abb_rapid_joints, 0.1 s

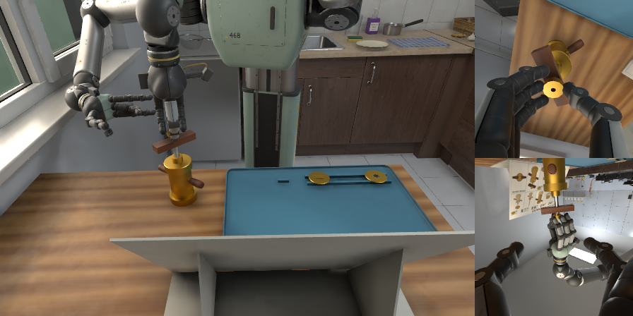R joints 78 85 -118 108 23 49 -20, 480 -253 170, 34 94 0, -94 34 -1, 80, tips 0 -50 145, 23 102 129, 0 48 147, -23 102 129. L joints 134 -7 -135 88 -35 45 47, 538 -56 198, 0 -4 -100, 81 59 -3, 23, tips 0 20 145, 23 -15 146, 0 -20 147, -23 -13 146. Torso joints 740. Base. Camera 1038 292 505, -78 -31 -55, -35 94 -3
T_ROB_R: MoveAbsJ [78.0,85.0,-118.2,108.4,23.0,49.4,-20.4], vmax, fine, tool0;
T_ROB_R: g_MoveTo 80.0;
T_ROB_R: Set_thumb [0.0,-50.0,144.6];
T_ROB_R: Set_index [23.0,102.4,129.1];
T_ROB_R: Set_middle [0.0,47.7,146.6];
T_ROB_R: Set_ring [-23.0,102.4,129.1];
T_ROB_L: MoveAbsJ [134.2,-7.5,-135.4,87.7,-35.2,45.2,47.0], vmax, fine, tool0;
T_ROB_L: g_MoveTo 22.7;
T_ROB_L: Set_thumb [0.0,20.3,145.2];
T_ROB_L: Set_index [23.0,-14.8,146.5];
T_ROB_L: Set_middle [0.0,-20.1,147.2];
T_ROB_L: Set_ring [-23.0,-13.3,146.4];
Set_torso [740.5];
Set_base [0.0,0.0,0.0];

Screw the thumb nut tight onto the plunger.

T_ROB_R: g_MoveTo 79.8;
T_ROB_R: Set_thumb [0.0,-49.9,144.6];
T_ROB_R: Set_index [23.0,102.5,129.0];
T_ROB_R: Set_middle [0.0,48.3,146.5];
T_ROB_R: Set_ring [-23.0,102.5,129.0];
T_ROB_L: MoveAbsJ [136.2,-9.7,-140.0,87.9,-27.3,47.5,22.2], vmax, fine, tool0;
T_ROB_L: g_MoveTo 7.5;
T_ROB_L: Set_thumb [0.0,18.0,144.7];
T_ROB_L: Set_index [23.0,-15.0,146.6];
T_ROB_L: Set_middle [0.0,-14.7,146.1];
T_ROB_L: Set_ring [-23.0,-14.3,146.4];
Set_base [0.0,-0.1,0.0];
